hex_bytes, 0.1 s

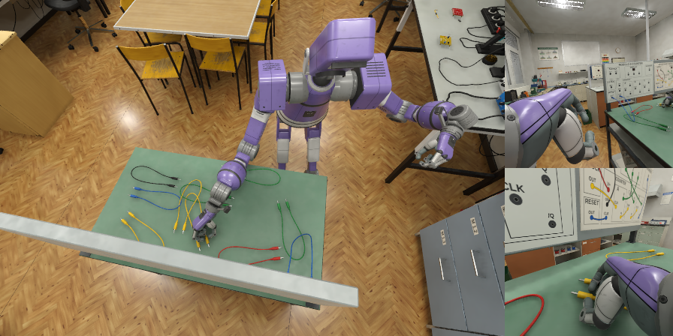R -237 1016 230, 10 82 -57, -92 -14 -36, 6, tips 18 32 107, 18 62 108, 6 44 74, -10 41 66. L 581 787 453, -62 75 -23, 19 42 89, 10, tips 17 -29 106, 17 -65 108, 6 -44 74, -10 -40 66. Base. Camera 1018, -4 87 49, 100 4 0

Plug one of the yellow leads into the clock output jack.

7FD7FF806800800800FBE8008008007FE7E9801800800800800800800800800800800800800E45800800800800800800800800800800800800800800800
